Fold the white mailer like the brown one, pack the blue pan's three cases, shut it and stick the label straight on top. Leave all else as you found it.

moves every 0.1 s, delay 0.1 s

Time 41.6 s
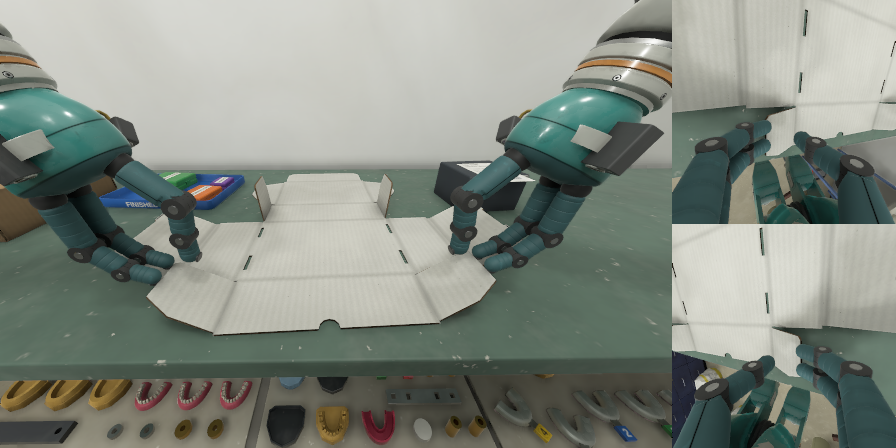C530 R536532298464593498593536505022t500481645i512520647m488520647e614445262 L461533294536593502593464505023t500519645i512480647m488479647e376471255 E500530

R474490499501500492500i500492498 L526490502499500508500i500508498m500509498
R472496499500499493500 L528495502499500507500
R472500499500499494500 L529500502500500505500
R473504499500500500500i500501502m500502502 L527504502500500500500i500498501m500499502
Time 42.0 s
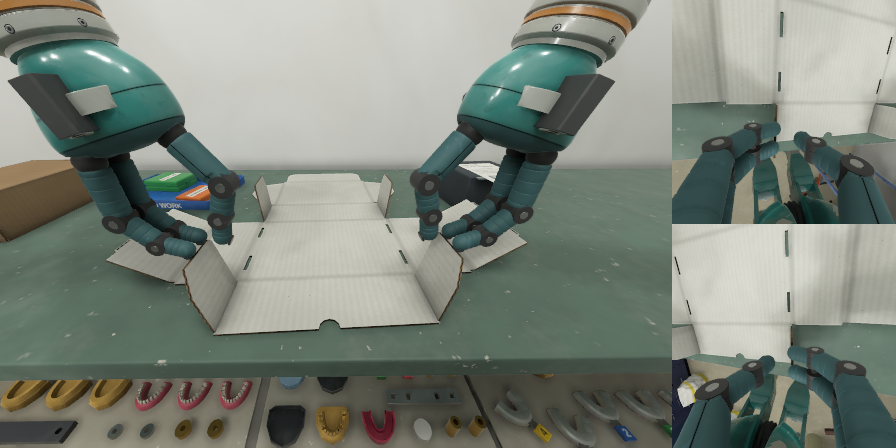C530 R526528297475597498596525506012t500481645i512510644m488510644e602440270 L472530294526597501596474505012t500519645i512490643m488490643e387470267 E500530

R476506499499500507500i500505503m500506503 L523506501500500493500i500495502m500496503
R480508499499500513500i500507503m500508503 L520508501501500487500i500492503m500493504
R484510499499500517500i500509503m500510503 L517510501501500483500i500491504m500491504
R487513499499500518500i500510503m500511503 L513513501501501483500i500490504m500489504
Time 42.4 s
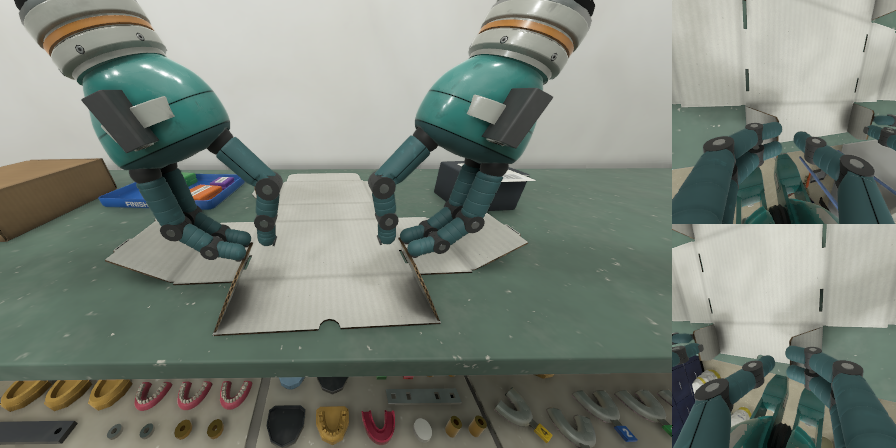C530 R516531296459591498591541506012t500481645i512511644m488511644e603446272 L481532295541591502591459505013t500519645i512487645m488490644e387476267 E500530

R490516500499500516500i500511504m500511504 L511515501501500484500m500488504
R491516501499500512500i500507502m500503501 L509516501501500488500i500498500m500491502
R494518500499500507500i500505501m500499499e501516502 L506518501501500493500i500501499
R495518499m500498499e497511504 L504519501
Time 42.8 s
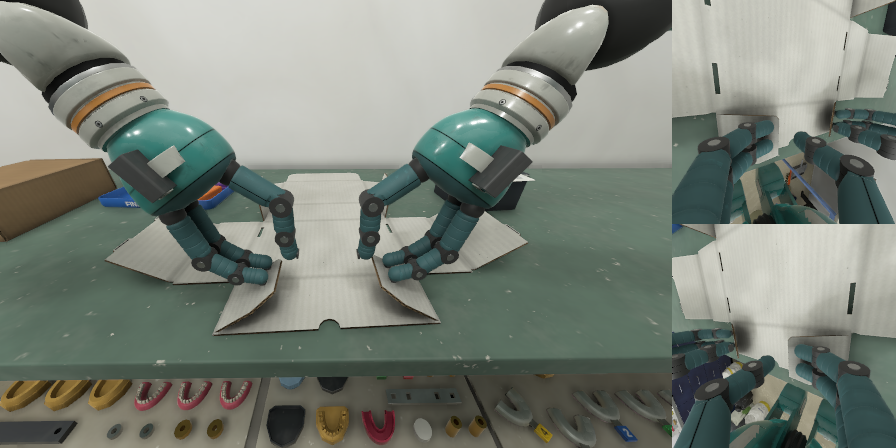C530 R512537296444582496582557505022t500481645i512520648m488520647e606456271 L485539295556583503582444504022t500519645i512481647m488479648e384485262 E500530

R497516500i500502500 L503516501500500499500
R499511500i500501500 L502510500m500499500
R502502500i500501500 L499502499m500499501
R511488501500500498500i500502501 L489489499499500502500
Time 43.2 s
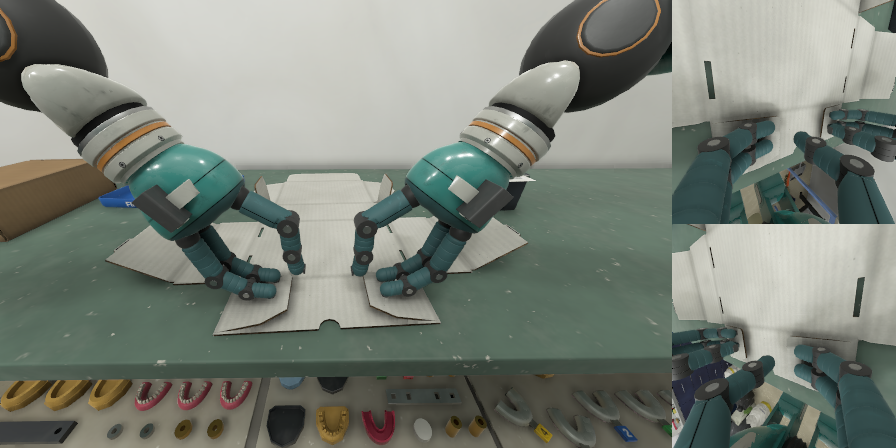C530 R512541296443582496582557505020t500481645i512519646m488518647e606458272 L486542295557582503582443504021t500519645i512482646m488481647e385487262 E500530

R522474502500500495500i500502501 L478475498499500505500m500498501
R531469502501500494500i500501501 L469469498500500506500
R535475501500500494500i500498500 L465475497500500506500m500502499
R536479502500500495500 L464479498500500505500e482473482
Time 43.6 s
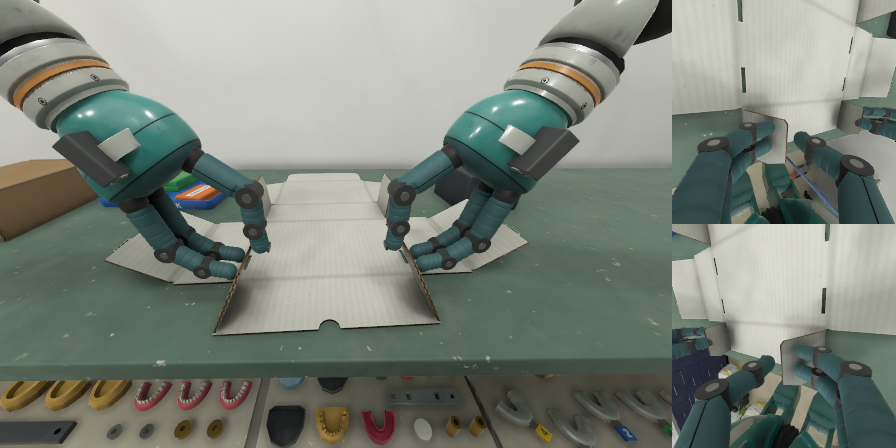C530 R524530297450586497586550505021t500481645i512521648m488518647e613450265 L473531294551586503586449504021t500519645i512482646m488480648e378476257 E500530

R532482502500500496500 L468483498499500504500
R521489501 L478489499499500503500
R510495501i500499499e503494494 L489494499m500501500
R503499501e499496499
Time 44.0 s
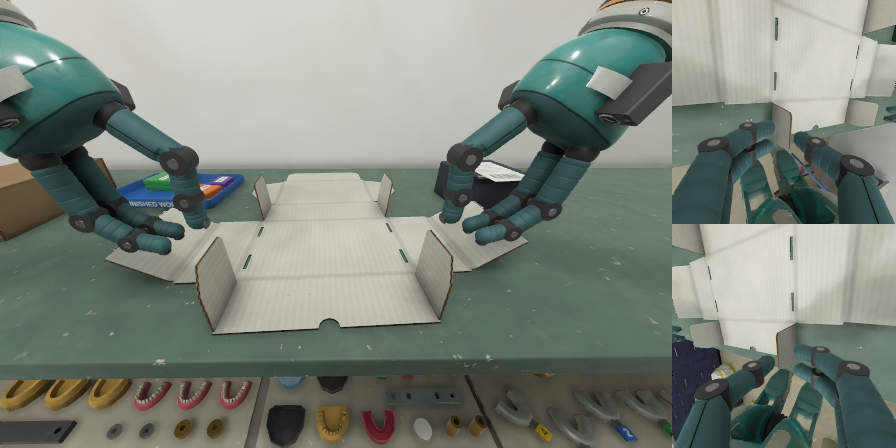C530 R534525297453588497588547505020t500481645i512519647m488518647e618447258 L463526294547588502588453504021t500519645i512482646m488481647e373469252 E500530

R501499501 L499500501
hold
hold
hold
R515503514500500501500t500496500i500503500m500503500 L507499507502500505500t500508500i500491500m500492500
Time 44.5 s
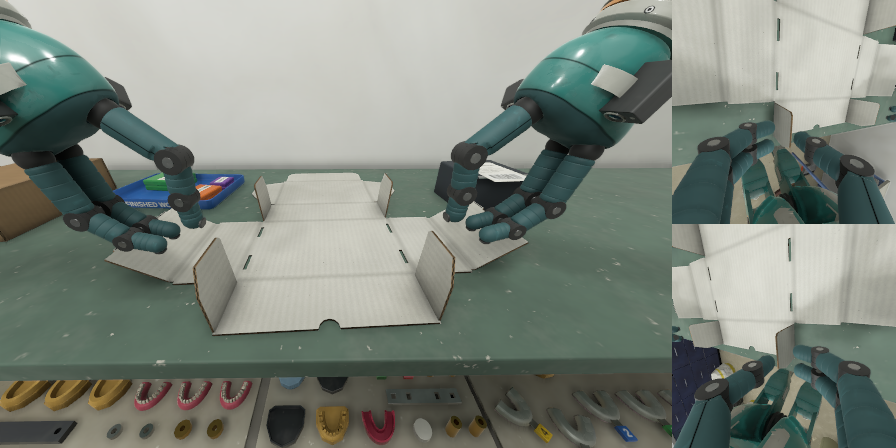C530 R534525297453588497588547505020t500481645i512518646m488518647e618446258 L463526294547588502588453504020t500519645i512482646m488482647e373469252 E500530

R530505527500500503500 L513498515503499509500t500517500i500483500m500483500
R538507533499500504500t500497500 L517497518503498511500t500524500i500476500m500476500
R537506533500500504500 L517497518504498511500t500524500i500475500m500475500
R536505532500500504500i500501500 L517497517504499511500
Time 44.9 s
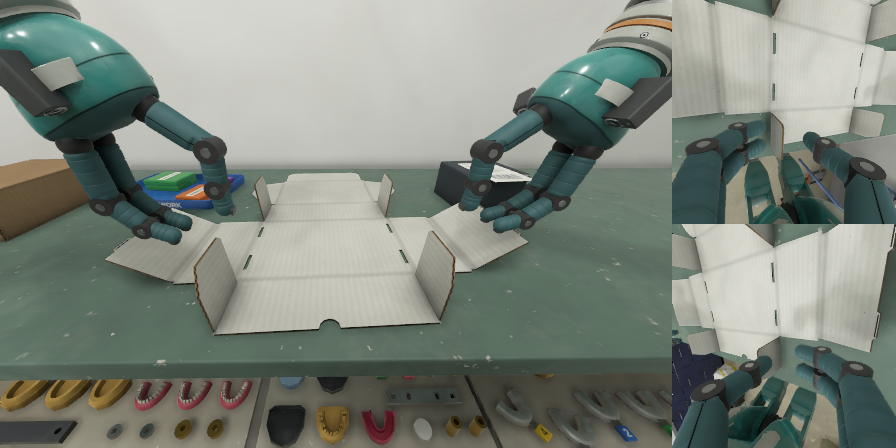C530 R546527308449586497586551505026t500478645i512520646m488521647e622452256 L468525300535593507593465504056t500537646i512465647m488464647e382469263 E500530

R535506532500500504500 L516497516504499511500
R535509532500500505500 L516497517504498511500
R532512529500500506500 L517498518504498512500i500499500
R519523518499500510500 L517498518504498512500
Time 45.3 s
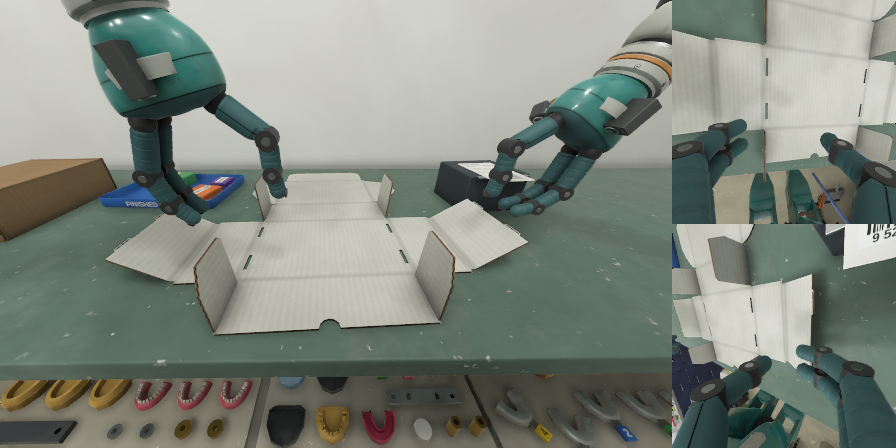C530 R561529322443582496582557505026t500478645i512521646m488521647e621460258 L475524307519597513598480504081t500549646i512451647m488451647e396467274 E500530

R503533507499500513500e496531507 L517497517504499511500
R481528500500500508500e494521507 L516498516503499511500
R467515498e492506509 L517500516503499510500
R474505499501500499500e494499506 L518505513503499508500
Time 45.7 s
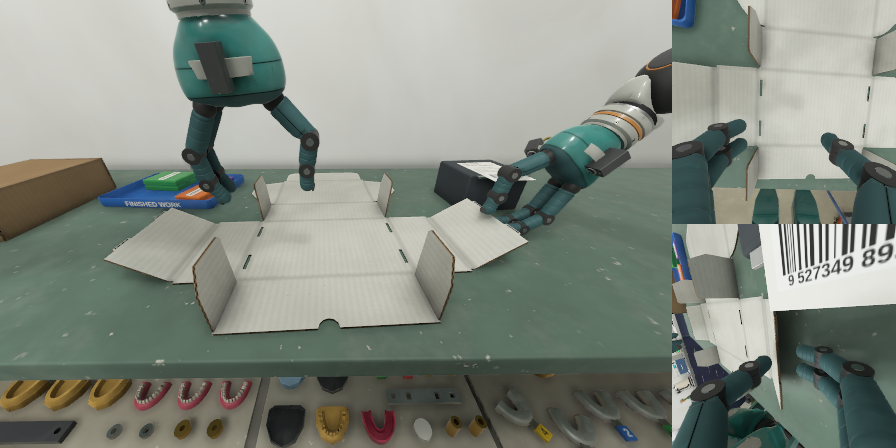C530 R559540325432573495573568505026t500478645i512521646m488521647e618468262 L482523315502598518600497505081t500550646i512451647m488451647e411465282 E500530

R490503499 L518513508502499505500
L515517505
L510522502
L504525500
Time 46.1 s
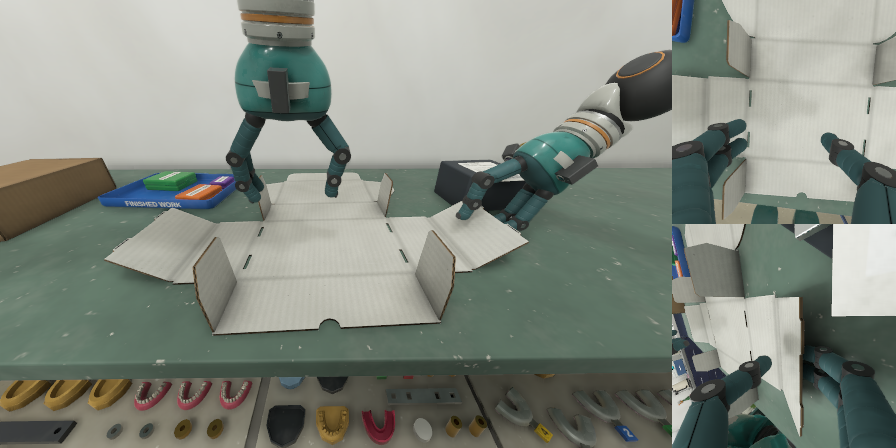C530 R554541325433574496574567505026t500478645i512521646m488521647e618468263 L488529318495598520600504506081t500550646i512451647m488451647e420468285 E500530

L501526500
L500526500
L500525500
L500520500
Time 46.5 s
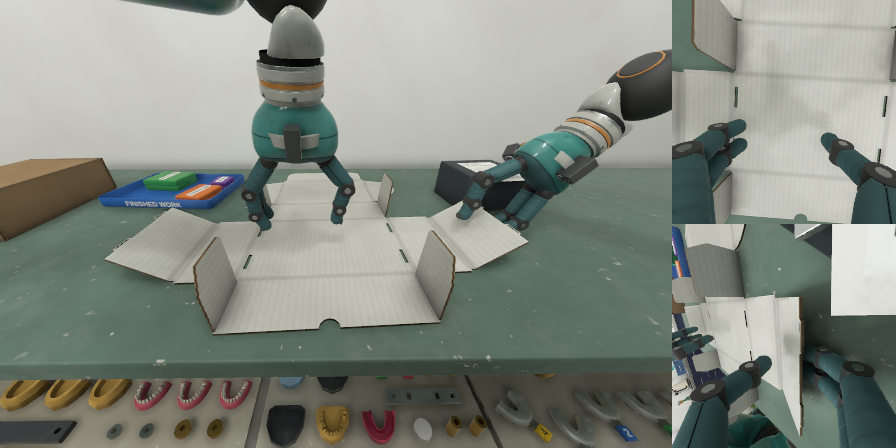C530 R554541325433574496574567505026t500478645i512521646m488521647e618468263 L489540318495598520600503506081t500550646i512451647m488451647e420474285 E500530

L500515500
L500513500
R498500500 L500512500500500501500
R488499499 L500509500
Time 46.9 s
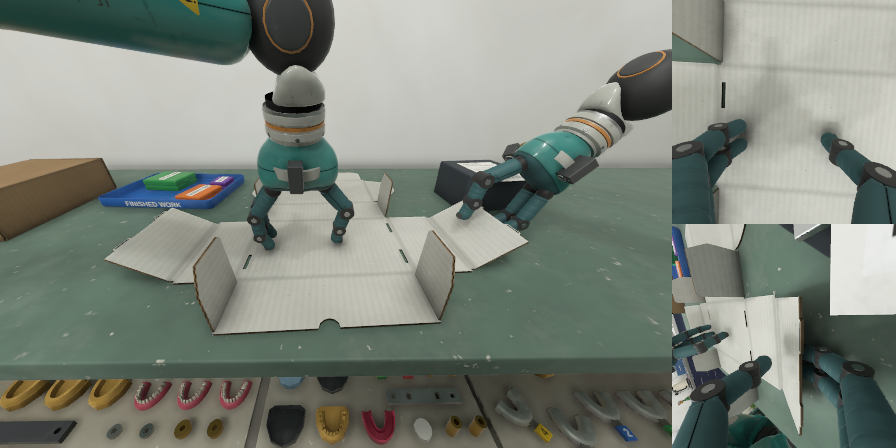C530 R554541325433574496574567505026t500478645i512521646m488521647e618468263 L489546318496598521600503506081t500549646i512451647m488451647e421477285 E500530

R478497498500500499500 Lt500501500m500501500
R478486498500500497500 Lt500502500
R484475498500500495500 Lm500502500
R485471497501500493500
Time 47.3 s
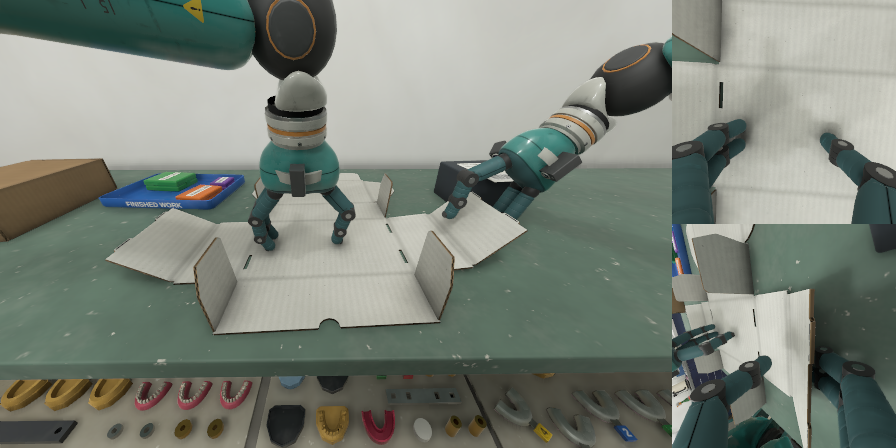C530 R547537324435576496576565505027t500478645i512522647m488522647e616464264 L490546318496598521600503506081t500549645i512451647m488450646e421477285 E500530

R482472496501500493500 Lt500503501m500503501
R478474496500500493500i500498500m500498500
R481480495500500494500 L499508500500500501500
R505497492
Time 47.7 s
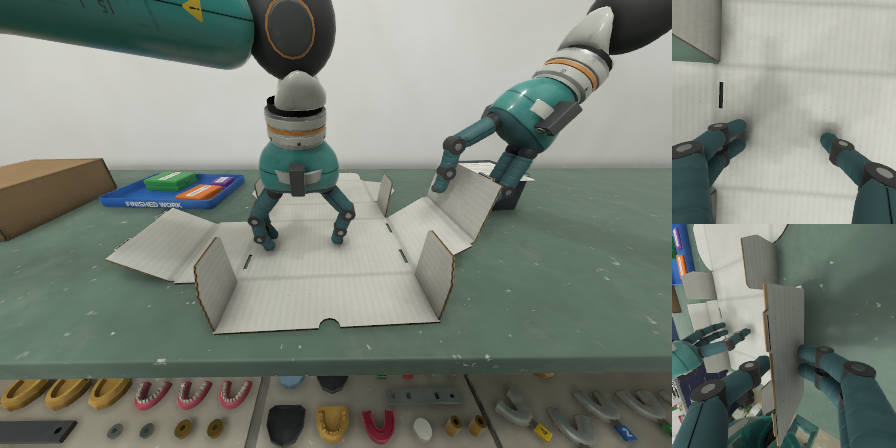C530 R539526322444583497582556505028t500478645i512523647m488522647e613454266 L490546318496598521600503506081t500549645i512451647m488450646e421477285 E500530

R531514487500500500500i500497500e518502482 Lt500503501m500504501
R535518473500500498500m500498499e523497475 Lt500503501
R524512462500500494500i500499500m500499500e521489474
R511506472e512491484
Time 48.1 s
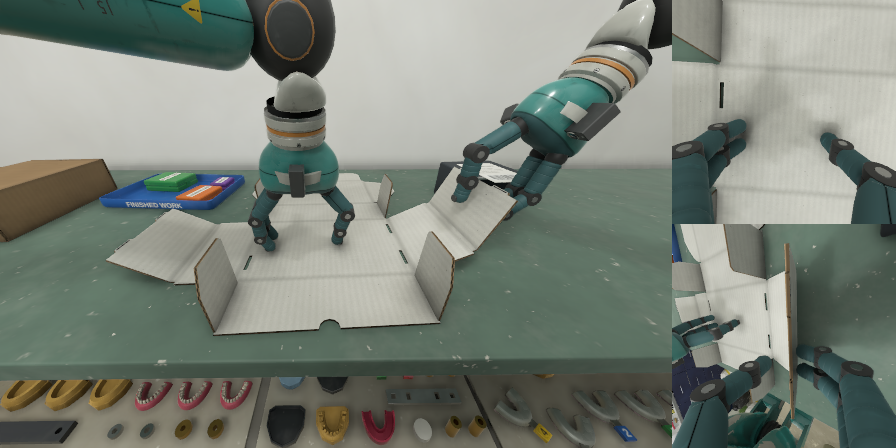C530 R549531313447585497585553505026t500478645i512520647m488521647e621453257 L489546318496598521600503506081t500548646i512451647m488450647e421477285 E500530

Ri500501500m500501500 Lt500505500
Lm500504501
hold
R500500501
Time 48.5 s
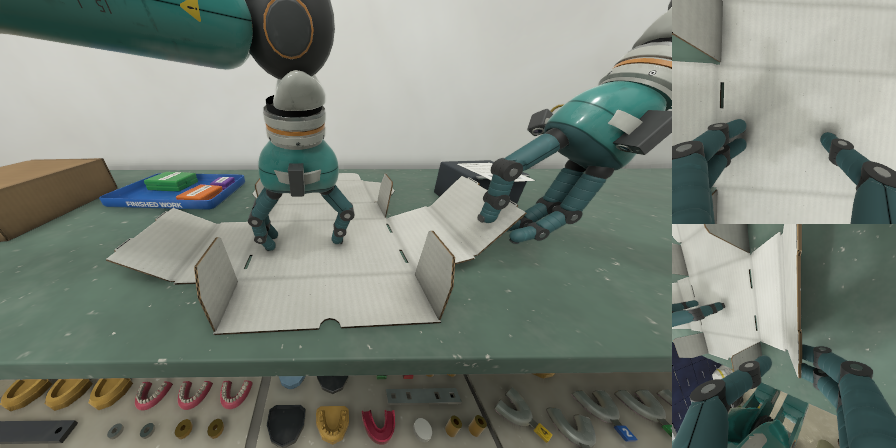C530 R551531308450586497586550505026t500478645i512521647m488521647e622451255 L489546318496598521600503506081t500549646i512451647m488451646e421477285 E500530

hold
R498499489500500497500 Lm500504501
R496496466501500492500
R490493462504501488500t500502500i500498500m500499500
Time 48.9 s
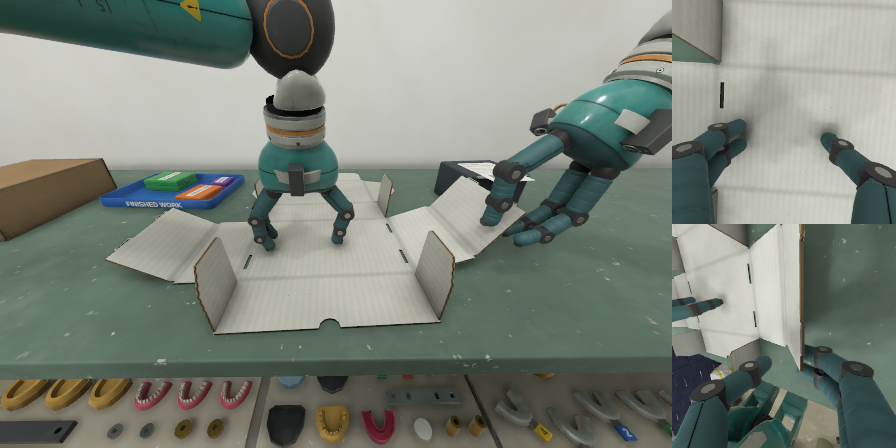C530 R550530301454589497589546506026t500478645i512521647m488521647e624448253 L489546318496598521600503506081t500549646i512451647m488451647e421477285 E500530

R482493479510502485500t500506498i500495498m500496499 Lt500505500
R475494495514503484500t500510497i500491498m500492498 Lt500505499
R473494500516504484500t500501500i500498500m500499500
R475494501516505485500t500503499i500497499m500497499
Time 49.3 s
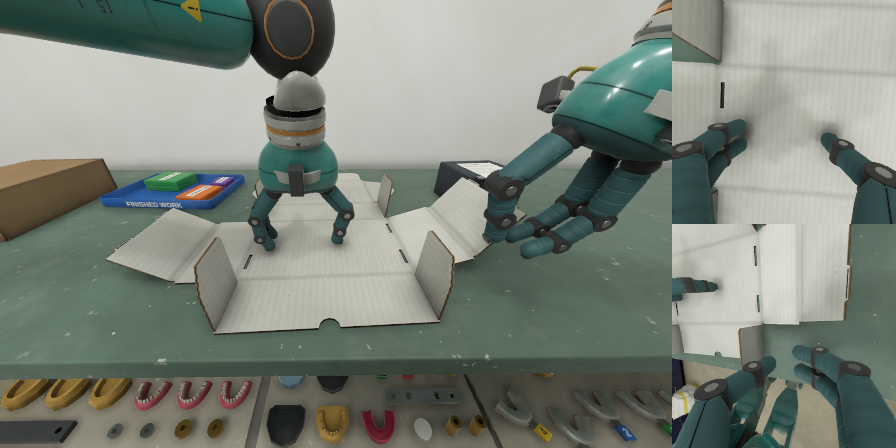C530 R541528295476596516597523508014t500485644i512515646m488516645e616439258 L489546318495598521600503506082t500550645i512451647m488451647e421477285 E500530

R475493501516505485500t500496502i500503501m500502501
R474494501516505484500m500501501
R473495501517505484500e439488535
R478506501514504488500e442498530
